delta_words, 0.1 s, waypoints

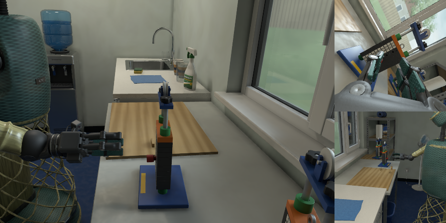R -133 346 642, 100 -2 7, 3 -71 -70, 44. Base. Camera 494, 1 35 94, 100 -4 0

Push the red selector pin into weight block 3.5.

R left 3 up 4 near 1 tipaway 0 B500500500
